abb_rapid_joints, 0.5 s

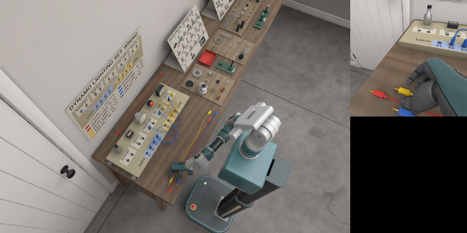R joints 11 28 -75 112 -19 -51 101, 318 128 5, 0 59 -81, 100 1 1, 13, tips 15 27 125, 15 67 125, 6 43 74, -10 41 66, -22 39 60. Torso joints 876. Base. Camera 161 444 1482, 21 -41 -89, -87 -49 2
MoveAbsJ [11.4,27.5,-74.9,112.0,-18.5,-50.8,100.9], vmax, fine, tool0;
g_MoveTo 12.8;
Set_thumb [14.9,27.2,124.6];
Set_index [15.0,66.6,125.3];
Set_middle [6.2,43.4,73.8];
Set_ring [-9.6,40.6,66.2];
Set_little [-21.6,38.7,59.7];
Set_torso [876.0];
Set_base [0.0,0.0,0.0];

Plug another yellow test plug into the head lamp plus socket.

MoveAbsJ [10.9,26.8,-74.5,110.4,-19.7,-49.9,101.4], vmax, fine, tool0;
Set_thumb [14.6,27.5,124.6];
Set_index [14.8,66.1,125.2];
Set_middle [6.5,43.6,73.4];
Set_little [-21.4,38.8,59.8];
Set_base [0.0,-0.1,0.0];
